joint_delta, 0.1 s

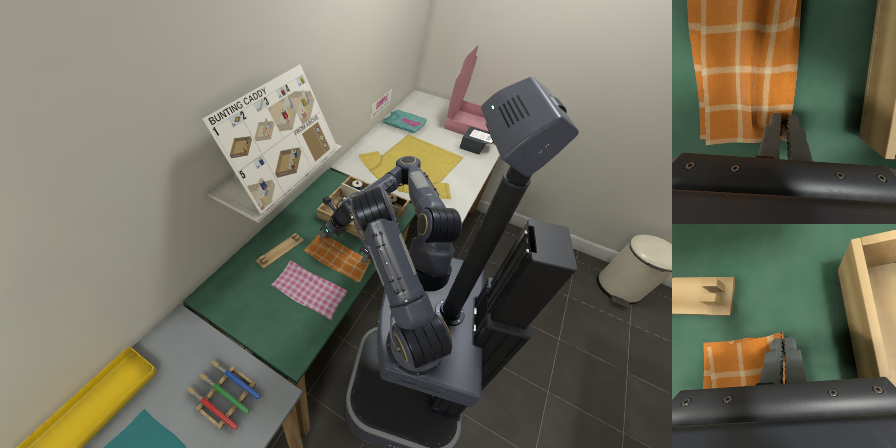R joints 65 78 74 125 -129 79 84, 469 -259 17, 50 -10 -86, -33 -94 -9, 3. L joints -53 67 16 98 -58 45 91, 278 -194 15, 23 0 -97, -33 -94 -8, 7. Torso joints 469. Base. Camera 167 640 1065, 19 -67 -72, -96 -29 2

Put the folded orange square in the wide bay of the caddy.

R498501500498504498499503 L501500500502503504498499 B500500500
